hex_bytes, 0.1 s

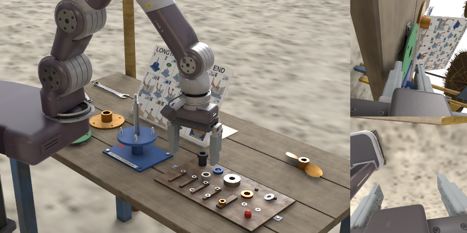R 42 607 1113, 0 100 0, 87 0 -50, 94. L -469 921 1818, 84 22 49, 19 -98 11, 24. Base. Camera 945, 0 42 91, 100 0 0

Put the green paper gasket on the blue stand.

8008008008008008000007F97F685180C7FE806BFE800800800
